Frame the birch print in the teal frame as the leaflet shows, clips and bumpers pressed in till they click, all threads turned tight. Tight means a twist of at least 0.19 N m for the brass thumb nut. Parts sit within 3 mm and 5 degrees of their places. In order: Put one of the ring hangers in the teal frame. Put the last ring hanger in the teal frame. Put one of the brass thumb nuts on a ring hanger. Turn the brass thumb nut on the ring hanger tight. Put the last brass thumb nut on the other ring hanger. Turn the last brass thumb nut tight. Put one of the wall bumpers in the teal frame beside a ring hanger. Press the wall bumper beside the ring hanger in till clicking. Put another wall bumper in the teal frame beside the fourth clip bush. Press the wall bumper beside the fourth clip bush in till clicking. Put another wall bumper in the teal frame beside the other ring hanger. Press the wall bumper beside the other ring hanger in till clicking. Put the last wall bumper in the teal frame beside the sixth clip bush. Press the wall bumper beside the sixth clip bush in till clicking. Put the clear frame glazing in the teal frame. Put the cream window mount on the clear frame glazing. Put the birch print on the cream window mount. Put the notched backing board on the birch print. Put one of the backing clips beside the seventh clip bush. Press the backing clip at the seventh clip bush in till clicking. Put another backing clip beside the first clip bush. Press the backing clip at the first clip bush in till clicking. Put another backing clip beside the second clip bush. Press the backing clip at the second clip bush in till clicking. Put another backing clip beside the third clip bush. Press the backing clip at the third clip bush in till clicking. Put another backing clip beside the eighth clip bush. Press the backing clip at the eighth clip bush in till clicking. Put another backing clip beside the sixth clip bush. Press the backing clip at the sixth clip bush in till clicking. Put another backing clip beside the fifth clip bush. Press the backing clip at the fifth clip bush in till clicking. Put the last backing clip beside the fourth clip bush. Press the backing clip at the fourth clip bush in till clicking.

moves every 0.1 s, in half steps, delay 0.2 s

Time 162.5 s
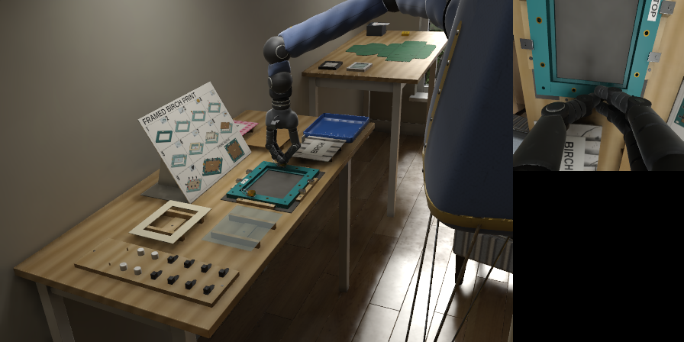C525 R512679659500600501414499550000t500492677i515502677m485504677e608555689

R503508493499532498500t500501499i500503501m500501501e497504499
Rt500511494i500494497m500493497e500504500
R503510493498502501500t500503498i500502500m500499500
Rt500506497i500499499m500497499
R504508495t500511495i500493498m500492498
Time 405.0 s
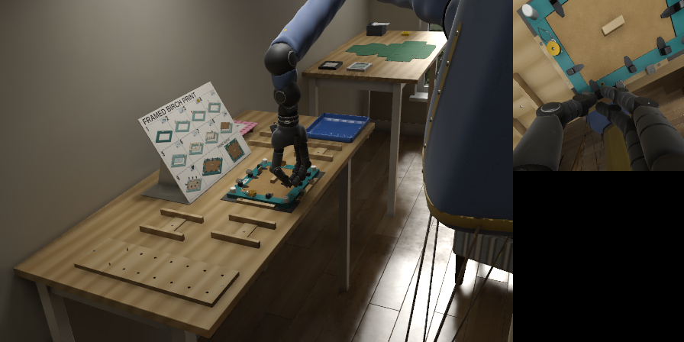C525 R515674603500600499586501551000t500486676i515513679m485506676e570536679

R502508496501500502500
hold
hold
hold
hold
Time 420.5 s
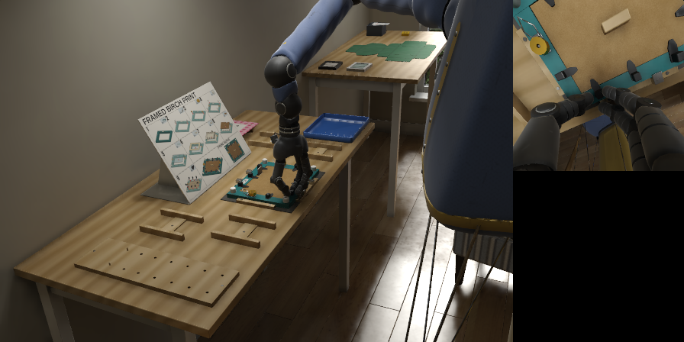C525 R516681604500600500584500554013t500480676i515517678m485514678e572546681

R512484511509500485500i500499500
R517490520515500479500i500499500e448484479
R511494514511500484500e460486483
R505496504
hold
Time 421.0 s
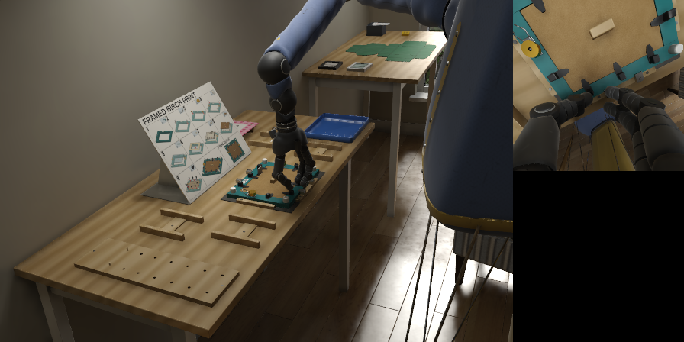C525 R518677608511599507583488554019t500479676i515520678m485520678e567542678

hold
R503500498
R501502497
R501504497501500502500
R501506497
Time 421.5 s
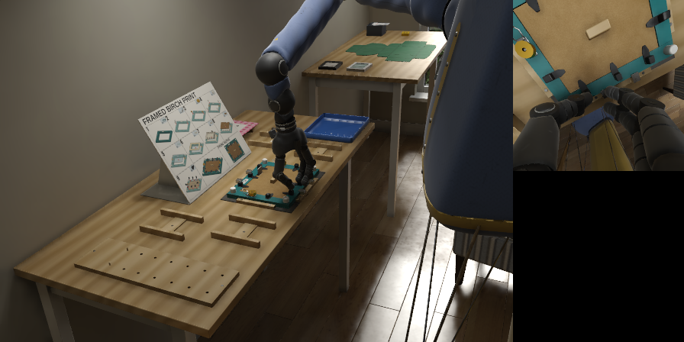C525 R519677608512599507583486554019t500479676i515520678m485520678e564541677

R502508499
R503510498t500497501
R504512500t500496502
R504516500
R506518501t500494504
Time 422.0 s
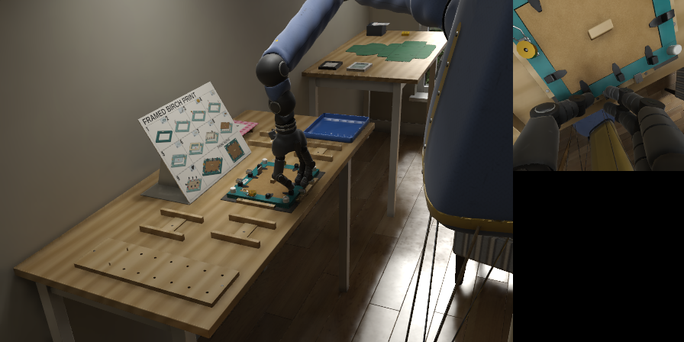C525 R518678608511599507583487554016t500482674i515520678m485520678e565542677

R506518501t500493504
Rt500491505
R508518502t500490505
Rt500488505
Rt500487506
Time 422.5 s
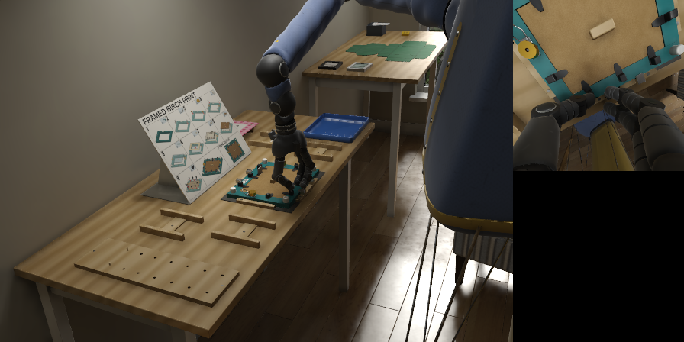C525 R518679608510599507583488554014t500484674i515520678m485520678e565543678

R508516502t500482506i500504500m500504500
R508508502t500471505i500512500m500513500
R506492501t500458503i500520500m500521500
R501458502502498496500t500447500i500525500m500525500
R497424507501492497500t500453496i500527500m500527500e524460508
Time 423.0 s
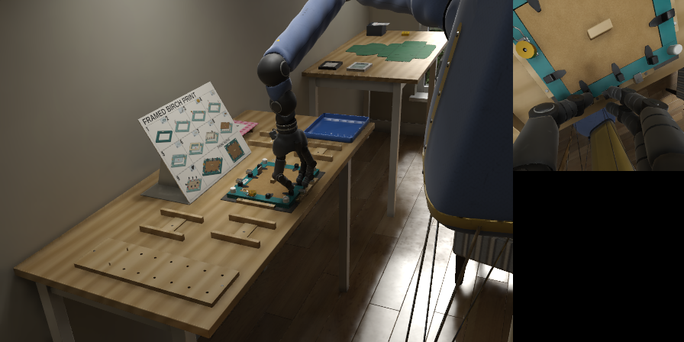C525 R519678608510599507583488554028t500476676i515527678m485527678e566543678

R493400519497482502500t500489498i500520500m500520500e553448516
R492394532493474504500t500507500e581452526
R491396544492468505500t500513501e593464526
R487400549493466507500t500508501e593470523
R485406548493466507500
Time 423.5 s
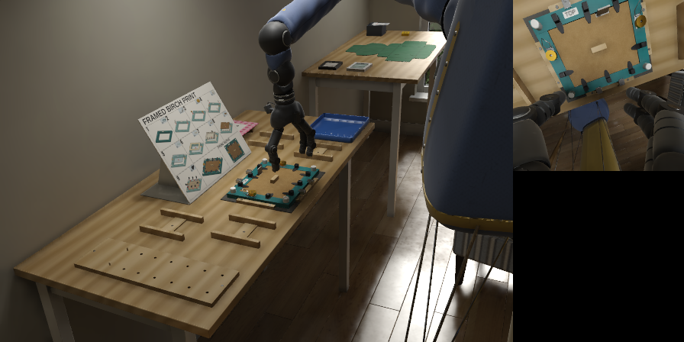C525 R517656614507600505574491566100t500435676i515557679m485558679e577532681

R484418541494468506500
R488452529496476505500
R494484516498486504500
hold
hold
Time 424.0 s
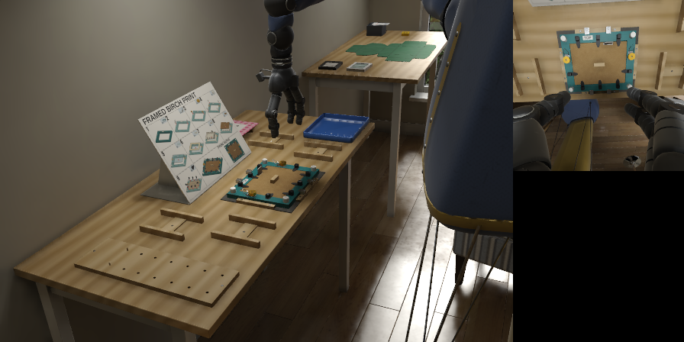C525 R513637625500600500554500584096t500440677i515558678m485558678e597527685

hold
hold
hold
hold
hold
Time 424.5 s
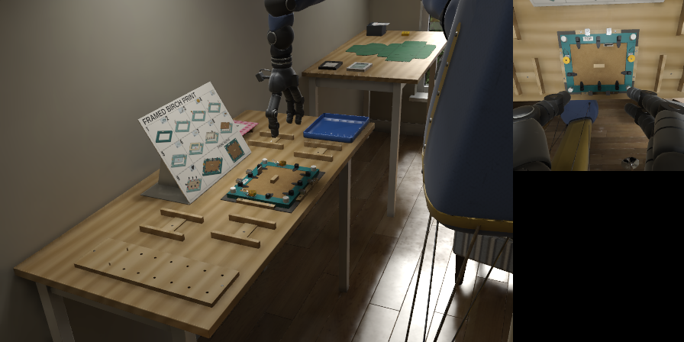C525 R513637626500600500553500585096t500440677i515558678m485558678e598528686

hold
hold
hold
hold
hold
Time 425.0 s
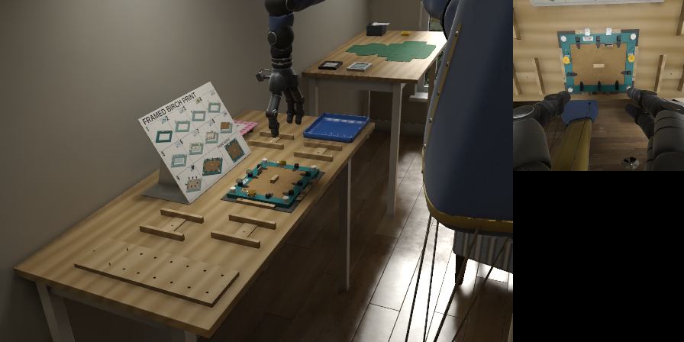C525 R513637626500600500553500585096t500440677i515558678m485558678e598528686

done
